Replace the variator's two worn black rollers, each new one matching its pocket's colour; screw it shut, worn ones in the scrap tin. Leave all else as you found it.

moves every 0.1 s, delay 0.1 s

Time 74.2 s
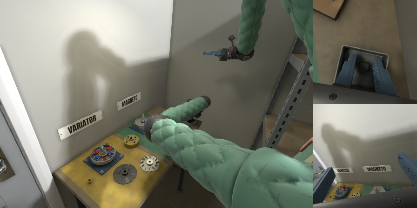C527 R571529475402507516517514598110e579437385 L567653489472588538580500559030e505589369

L497474499501498497500
L494470499501494493500
L486472501501486486500
L479478503501480479500
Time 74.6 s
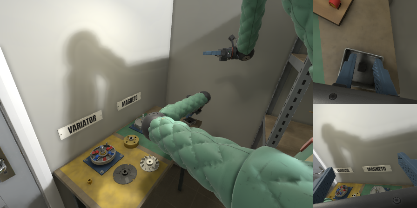C527 R571529475402507516517514598110e579437385 L565644489475589537578496562030e502586369

L471484504500474473500
L467488504498472471500
L466491505495471471500
L466493505494471473500
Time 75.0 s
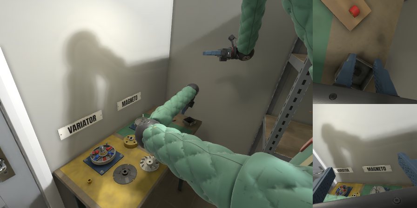C527 R571529475402507516517514598110e579437385 L555637491496595532547474584030e496593363

L466495505492470473500
L466497505490471474500e503509497
L468501505489474476500
L471503504489476479500
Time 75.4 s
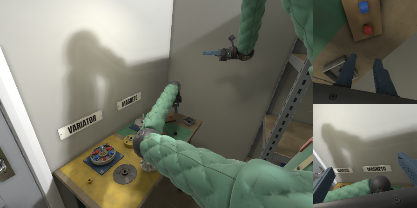C527 R571529475402507516517514598110e579437386 L539635494524594524491478597030e495600359

L475506503489480482500
L480506502491485487500
L484507501494490491500
L488507500497495495500
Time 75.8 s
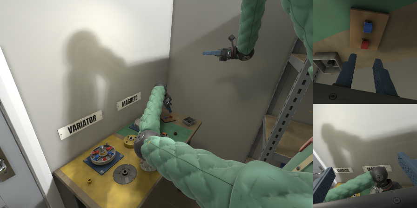C527 R571529475402507516517514598110e579437386 L529638496540590520464495593030e497601359

L493504500499498498500
hold
hold
hold
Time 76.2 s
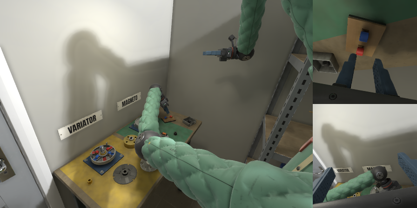C527 R571529475402507516517514598110e579437386 L526641496543588519460500591030e498602359

L508499499
L515502499
L518510499
L514517499
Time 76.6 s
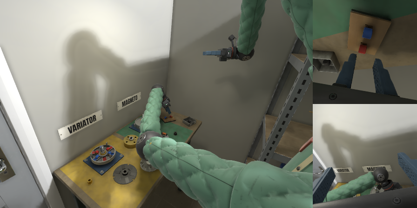C527 R571529475402507516517514598110e579437386 L530642497543588519460500592030e499602359

L509519499500501500500
L503516499
L500512498500500500500
L500509498
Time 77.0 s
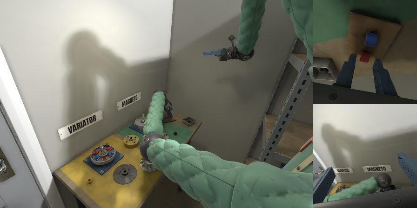C527 R571529475402507516517514598110e579437385 L533650497543588518460500592030e502605360

hold
hold
L500498498
hold
L500498498500500500470
